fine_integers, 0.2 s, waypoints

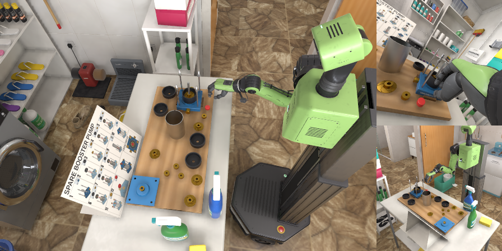R 452 -210 134, 44 0 -90, 89 -13 44, 13, tips 15 33 124, 23 61 126, 6 61 125, -10 40 66. Base. Camera 292 616 1169, 19 -51 -84, -96 -26 -7
45238,-20953,13418,21026,18466,4861,1326,1452,3267,12424,2346,6120,12584,616,6067,12515,-1001,4000,6591,0,0,0

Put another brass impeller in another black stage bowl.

45252,-20930,13357,21039,18482,4842,1422,1450,3022,12474,2345,6422,12633,615,5919,12414,-1003,3999,6601,-2,0,-5
